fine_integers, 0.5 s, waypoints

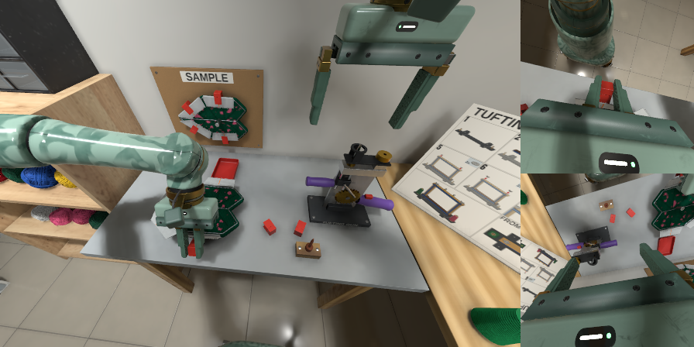R 462 -111 344, 0 0 -100, 0 100 0, 110. L 335 170 79, -49 -2 -87, -3 100 -1, 21. Base. Head 5 47. Camera 207 8 476, 68 7 -73, 10 -100 0
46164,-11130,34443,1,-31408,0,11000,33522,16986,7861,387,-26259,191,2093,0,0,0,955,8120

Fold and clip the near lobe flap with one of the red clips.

46193,-11137,34422,-1,-31409,-5,11000,35714,17055,7414,379,-26249,179,0,-6,-4,2,963,8119
